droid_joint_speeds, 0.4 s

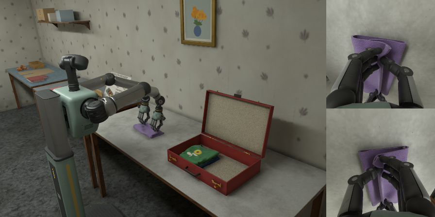R joints 101 1 -131 57 -64 42 -28, 614 -72 45, -20 5 -98, -98 7 20, 3, tips 0 -7 143, 23 6 145, 0 13 147, -23 7 145. L joints 100 2 -133 52 -68 43 -44, 627 109 46, -20 -3 -98, 98 -9 -20, 2, tips 0 7 143, 23 -6 145, 0 -13 147, -23 -7 145. Torso joints 687. Base. Camera -530 -1569 949, 59 72 -36, 76 -65 -6

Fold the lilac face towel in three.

[-0.03, -0.05, -0.06, -0.11, 0.00, 0.09, -0.05, 1.00, 0.000, 0.002, 0.000, 0.000, 0.000, 0.000, 0.000, 0.000, 0.000, 0.000, -0.003, 0.000, -0.02, -0.04, -0.04, -0.07, 0.01, 0.04, -0.02, 1.00, 0.000, 0.000, 0.000, 0.000, 0.000, 0.000, 0.000, 0.000, 0.000, 0.000, 0.000, 0.000, 0.000, 0.000, 0.000, 0.000]
